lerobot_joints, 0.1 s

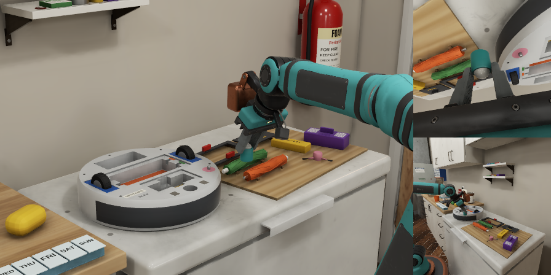R joints 23 -27 124 8 54 -17, 464 -146 133, 50 -9 -86, 17 99 -1, 29. Camera -509 1039 684, 64 -69 -33, -73 -68 1
{"j1.pos": 23.3, "j2.pos": -27.5, "j3.pos": 123.6, "j4.pos": 8.1, "j5.pos": 53.9, "j6.pos": -16.9, "grip.pos": 27}

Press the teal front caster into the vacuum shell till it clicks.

{"j1.pos": 11.7, "j2.pos": -29.3, "j3.pos": 124.2, "j4.pos": 5.5, "j5.pos": 54.5, "j6.pos": -10.9, "grip.pos": 0}
